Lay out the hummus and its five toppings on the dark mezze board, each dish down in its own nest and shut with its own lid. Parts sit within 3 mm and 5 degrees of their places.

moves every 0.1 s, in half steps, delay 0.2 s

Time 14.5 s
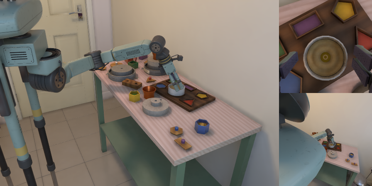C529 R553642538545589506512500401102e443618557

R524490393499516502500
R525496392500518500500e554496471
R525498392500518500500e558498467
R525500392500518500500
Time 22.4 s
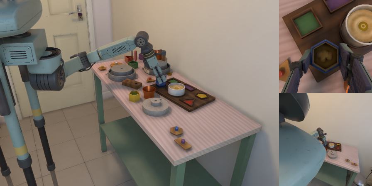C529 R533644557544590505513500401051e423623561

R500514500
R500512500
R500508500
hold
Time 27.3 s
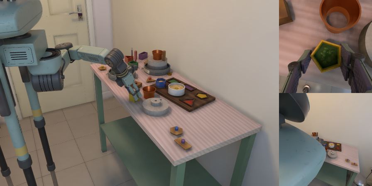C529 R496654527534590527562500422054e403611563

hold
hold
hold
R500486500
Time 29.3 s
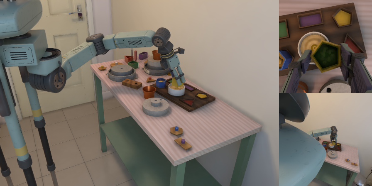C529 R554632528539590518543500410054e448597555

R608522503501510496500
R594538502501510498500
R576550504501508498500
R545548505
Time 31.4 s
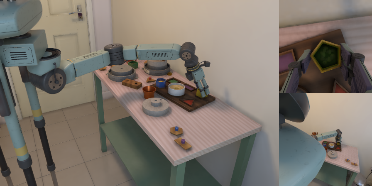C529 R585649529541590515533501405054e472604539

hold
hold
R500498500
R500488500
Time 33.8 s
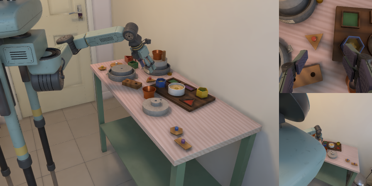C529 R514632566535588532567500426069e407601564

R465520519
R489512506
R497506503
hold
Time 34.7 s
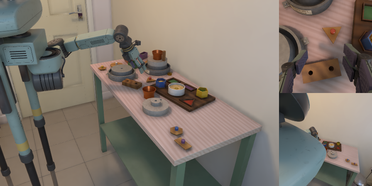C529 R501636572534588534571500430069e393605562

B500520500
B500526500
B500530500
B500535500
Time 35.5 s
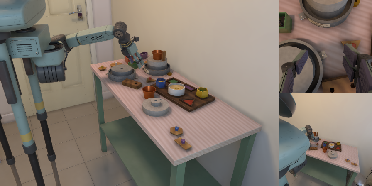C529 R498636593534588534571500430069e391605581

B500543500
B500543500
B500541500
B500538500
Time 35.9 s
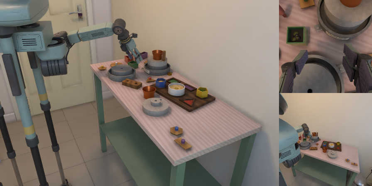C529 R496636609534588534571500429069e388605599

B500536500
B500533500
B500528500
B500523500
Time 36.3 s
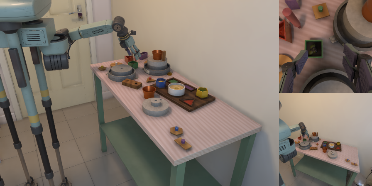C529 R493636625534588534571500429069e386605615

B500518500
B500512500
B500506499
hold
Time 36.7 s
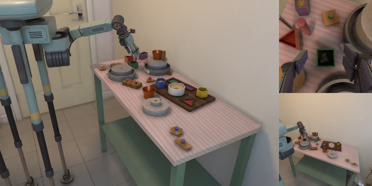C529 R492636635534588534571500429069e384605625

hold
hold
hold
R500512496
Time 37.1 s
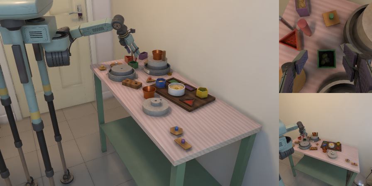C529 R492636636534588534571500429069e384605627

R498526493500498500500
R498532493500496500500
R498530493
R498520493
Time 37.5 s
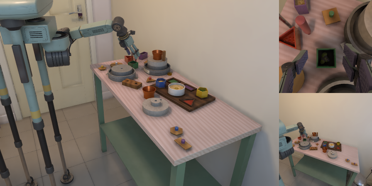C529 R492639636533588534572500430069e384606627

R499508497
hold
hold
R500510500
R500522500
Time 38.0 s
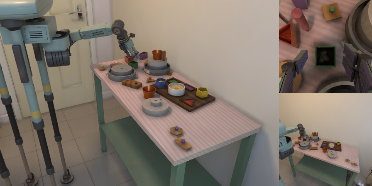C529 R491643635533588535572500431069e384609627

R500540500
R500548500500500500493
R500542500
R500528500
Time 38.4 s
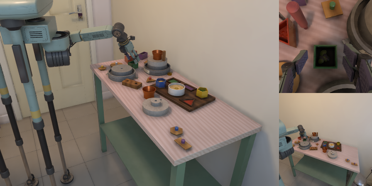C529 R491648635533588534572500431069e383611626

hold
R500504500
hold
R500500500500500500481
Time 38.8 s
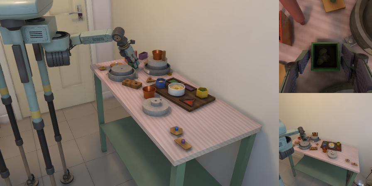C529 R491653635533588534572500431062e383614626

hold
hold
hold
hold
hold
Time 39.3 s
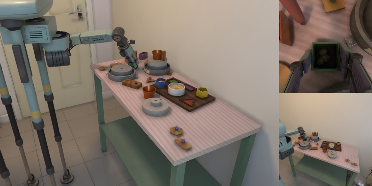C529 R491653635533588534572500431050e383614626

hold
R500500500500500500490
hold
hold
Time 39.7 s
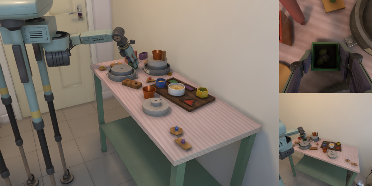C529 R491653635533588534572500431049e383614626

hold
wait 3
R501500498
hold
hold
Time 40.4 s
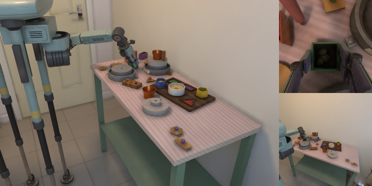C529 R491653635533588534572500431049e383614626

hold
R500486500
R500468500
R501440498
R503418497
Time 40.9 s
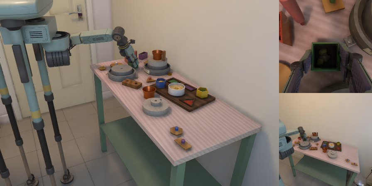C529 R492652635533588534572500431049e383614626

R507400492499502502500
R514390486500504500500
R521394478500504500500
R531398469500504500500
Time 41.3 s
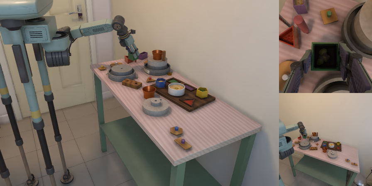C529 R493634633533588534571500430049e385605627

R544410457500504500500
R556426444500504500500
R567448431500504500500
R574470423500504500500
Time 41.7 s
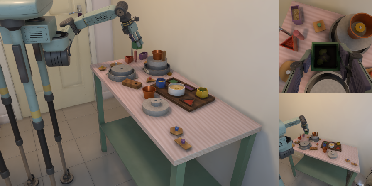C529 R498616627534588533569500428049e395592627

R578488420
R578496419501504498500
R578498419501504498500
R578500419500506500500
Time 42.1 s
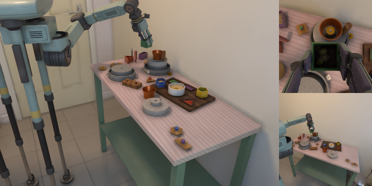C529 R515608610534588532568500426049e413584625

R578500419e592492467
R578504419501504498500
R575512422501504498500
R575526422501506498500
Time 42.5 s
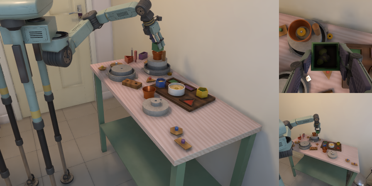C529 R530608595535588531565501424049e433580618

R568548429
R560570439499504497500
R546588453498504499500
R531598469498504499500
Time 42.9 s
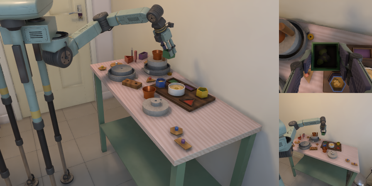C529 R546615578536588530563501422049e449580609

R518604481500504500500
R509596488
R504570495
R501544498498502499500
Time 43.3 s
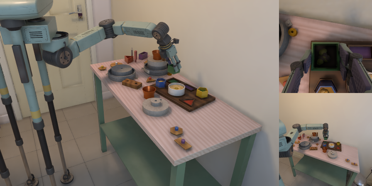C529 R553635571537588529561501421049e457589607

R498520499
hold
hold
R499500502
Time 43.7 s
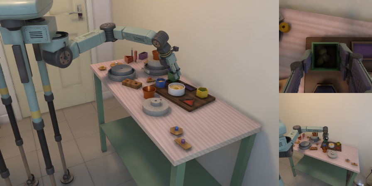C529 R553644571538588528560500420049e457594607

hold
hold
R500508500
R500516500501500498500
R500520500
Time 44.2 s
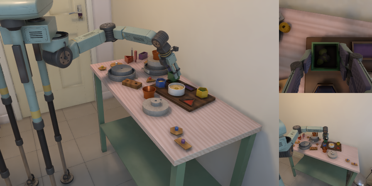C529 R553644571538588528560500420049e457594607

R499518502
R500514500
R500512500
R500508500
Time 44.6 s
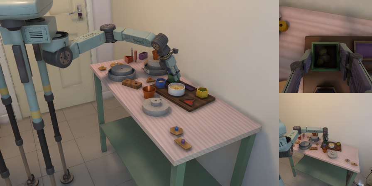C529 R553647571538588529560500420049e457596608

hold
R500502500
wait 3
R500500500500500500514
hold
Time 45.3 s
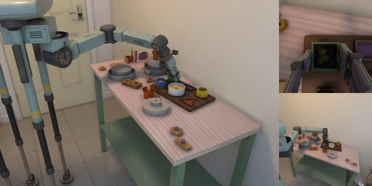C529 R553649571538588529560500420049e457597608

hold
hold
hold
hold
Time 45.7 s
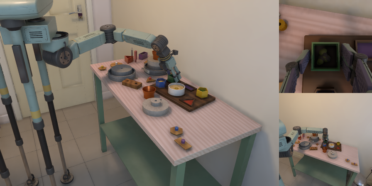C529 R553649571538588529560500420063e457597608

R500498500
R500486500
R500470500
R499444502
R492424503
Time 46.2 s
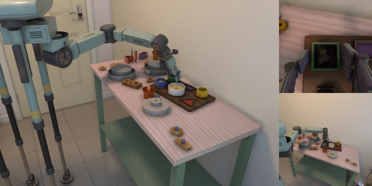C529 R553647571538588529560500420063e457597608

R461428513500498500500
R427446523500496500500
R407470537500494500500e426490547
R402484544502492501500e419500548
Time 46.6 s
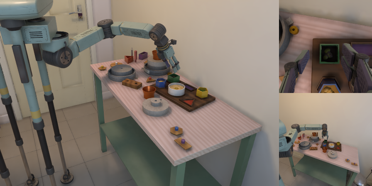C529 R550634572538588529561500421063e454590609

R402496550500492500500e412502546
R401500557499492502500e404504543
R406500562499492502500
R410502566501492503500
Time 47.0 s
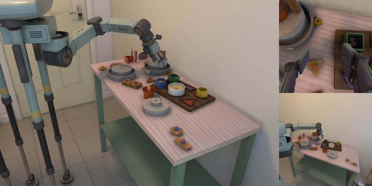C529 R528630582538587531565499424063e438588618

R417502571502492501500
R419502576500490500500
R424502580500490500500
R429502584499492502500
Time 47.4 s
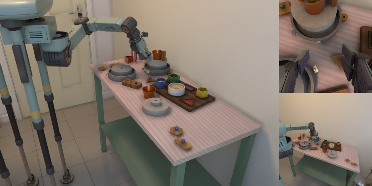C529 R509630596536587534569500427063e416590625

R434502588499492502500
R439500592500492500500
R445500594502492501500
R450500597502492501500
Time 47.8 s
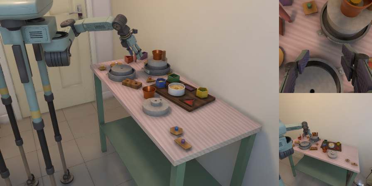C529 R495630614534587535573499432063e395594627

R453502600502492501500
R458504599502492501500
R462512599501492498500
R466520600501492498500
